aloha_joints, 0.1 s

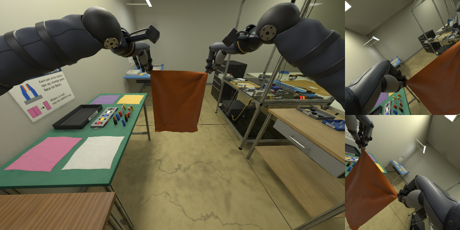R joints 112 43 -72 91 77 -65 25, 631 -151 1293, 45 12 -89, 79 42 45, 0, tips 14 45 124, 22 53 126, 4 49 125, -12 47 122, -28 49 109. L joints 123 36 -89 95 67 -65 59, 630 93 1294, 47 -14 -87, -86 14 -49, 0, tips 13 -44 125, 22 -49 125, 4 -48 125, -12 -47 122, -28 -49 109. Torso joints 654. Base. Head 0 32. Camera 142 0 1387, 85 0 -53, 0 -100 0
[2.155, 0.630, -1.552, 1.652, 1.174, -1.130, 1.024, 0.00, 0.013, -0.044, 0.125, 0.022, -0.049, 0.125, 0.004, -0.048, 0.125, -0.012, -0.047, 0.122, -0.028, -0.049, 0.109, 1.955, 0.754, -1.264, 1.589, 1.336, -1.140, 0.432, 0.00, 0.014, 0.045, 0.124, 0.022, 0.053, 0.126, 0.004, 0.049, 0.125, -0.012, 0.047, 0.122, -0.028, 0.049, 0.109, 0.654, 0.000, 0.000, 0.000, 0.000, 0.560]

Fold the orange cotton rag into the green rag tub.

[2.154, 0.633, -1.552, 1.653, 1.174, -1.128, 1.022, 0.00, 0.017, -0.059, 0.119, 0.020, -0.039, 0.122, 0.004, -0.044, 0.124, -0.012, -0.047, 0.122, -0.028, -0.049, 0.109, 1.955, 0.752, -1.265, 1.588, 1.334, -1.141, 0.434, 0.00, 0.017, 0.058, 0.118, 0.020, 0.041, 0.122, 0.004, 0.045, 0.123, -0.012, 0.047, 0.122, -0.027, 0.049, 0.109, 0.654, 0.000, 0.000, 0.007, 0.000, 0.559]
